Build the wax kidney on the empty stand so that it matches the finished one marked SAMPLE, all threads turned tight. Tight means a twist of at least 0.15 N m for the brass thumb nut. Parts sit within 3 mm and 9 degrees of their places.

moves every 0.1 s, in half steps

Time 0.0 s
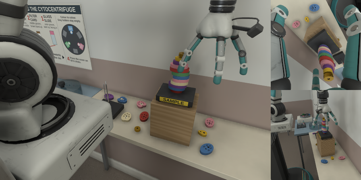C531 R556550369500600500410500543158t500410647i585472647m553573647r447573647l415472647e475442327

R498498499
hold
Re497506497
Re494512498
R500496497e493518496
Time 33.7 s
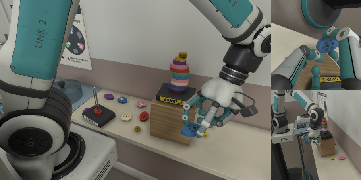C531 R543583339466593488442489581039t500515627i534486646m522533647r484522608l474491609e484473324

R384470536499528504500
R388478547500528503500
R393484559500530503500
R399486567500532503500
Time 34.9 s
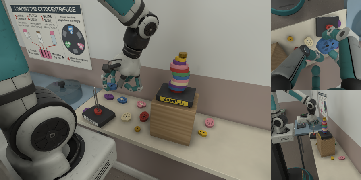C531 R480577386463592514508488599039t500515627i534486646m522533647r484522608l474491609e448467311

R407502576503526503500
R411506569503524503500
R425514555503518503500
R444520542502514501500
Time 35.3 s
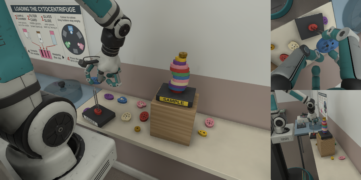C531 R463580399465592520523488597039t500515627i534486646m522533647r484522608l474491609e449467309

R465522526
R484522513502504501500
R495514503
hold
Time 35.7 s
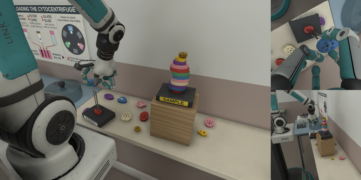C531 R459584402465591521526488596039t500515627i534486646m522533647r484522608l474491609e450467312

R501498498502500501500
hold
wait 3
R503498500
R503500500
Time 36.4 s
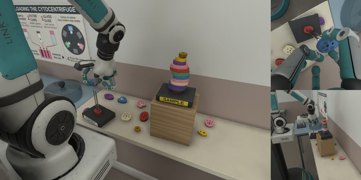C531 R459583402465591522526487596039t500515627i534486646m522533647r484522608l474491609e450467312

R503500500
hold
hold
hold
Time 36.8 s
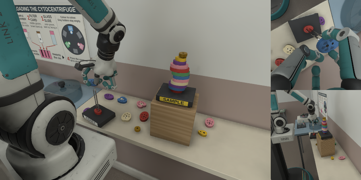C531 R460584402465591522526487596039t500515627i534486646m522533647r484522608l474491609e451467313

R503508497
R503516497
R503516497502500501500
R503512497
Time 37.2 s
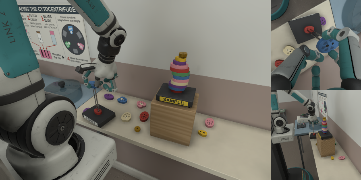C531 R460587402464591522526487596039t500515627i534486646m522533647r484522608l474491609e451467314

R501510498
R501508498
R501504498
hold
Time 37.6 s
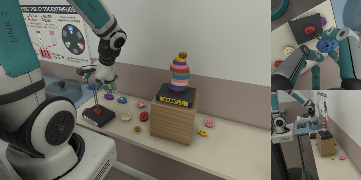C531 R460588402464591522526487596039t500515627i534486646m522533647r484522608l474491609e452467316

hold
R501508498
R501514498
R501516498
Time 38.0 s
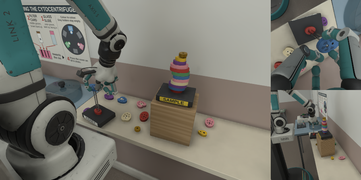C531 R460590402464591522526487596039t500515627i534486646m522533647r484522608l474491609e452467317

R501514498501500498500
R501510498
hold
hold
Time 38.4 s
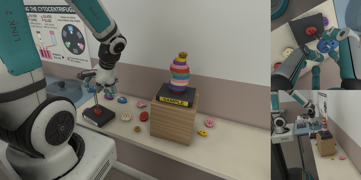C531 R460592402465591522525486596039t500515627i535486646m522533647r484522608l474491609e453467318

hold
R501510498505498504500
R501524498509498508500
R503548497509500505500
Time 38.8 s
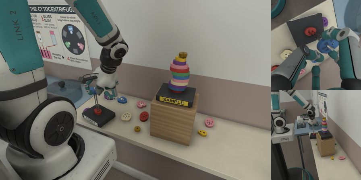C531 R460596402462589526525483595039t500515627i535486646m522533647r484522608l474491609e454467321

R503568497
R501578498502500501500
R501580498
R501570498
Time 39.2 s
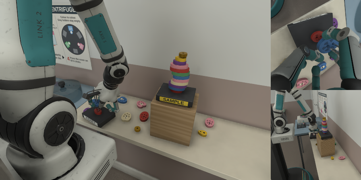C531 R460613402461588526525482595039t500515627i535486646m522533647r484522608l474491609e461470336

R500556497
R500538497
R501524498
R501510498
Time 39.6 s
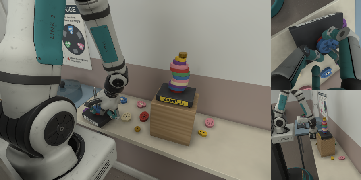C531 R460621402461588527525482595039t500515627i535486646m522533647r484522608l474491609e466473346

hold
hold
Ri508498502m505506501
hold
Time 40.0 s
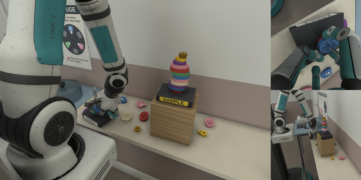C531 R460621402461588527525482595041t500515627i538486647m523536647r484522608l474491609e466474346

Ri508497502m505506501
Ri508497501m505507501
Ri508498501m505506501
Ri508499501m506506501
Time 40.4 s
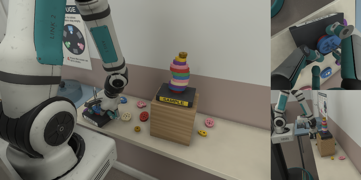C531 R460621402461588527525482595047t500515627i547483649m530543648r484522608l474491609e466474346

Ri508499500m506506500
Ri508499500m506506500
Ri508498500m505506500
Ri508498500m505506500
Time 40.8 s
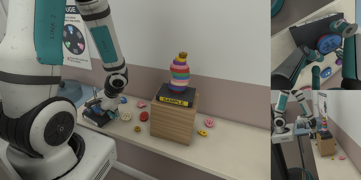C531 R460621402461588527525482595054t500515627i557481649m536550649r484522608l474491609e466474346

Ri508498500m505507499
Ri507498499m505506499
R501496498i512496497m506508498
R501480498
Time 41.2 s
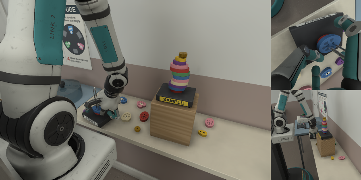C531 R460620402461588527525482595060t500515627i568478648m542558647r484522608l474491609e466473346

R500458497
R500430497
R500408497i501500500
R501396496
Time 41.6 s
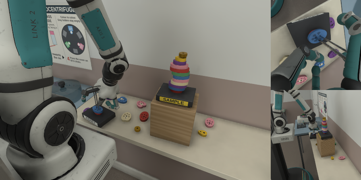C531 R460604402462588527525482595062t500515627i572476647m544561647r484522608l474491609e459469332

R500394497
R501400498
R502410501500502500500
R497432510498512499500
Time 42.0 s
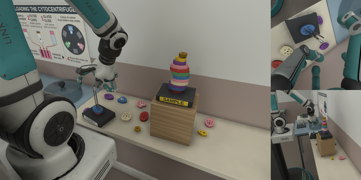C531 R460584402463589528527482594062t500515627i572477647m544561647r484522608l474491609e450467313

R490456521497526497500
R487478534495540496500
R484494541493550496500
R482500543493552496500
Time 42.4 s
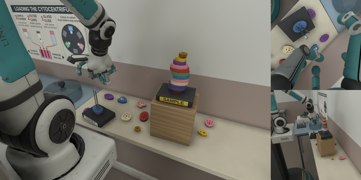C531 R457580409473591533550484585062t500515627i572477647m544561647r484522608l474491609e449467307

R484500541494552498500
R484500538494550498500
R485500537494548498500
R485502537494548498500
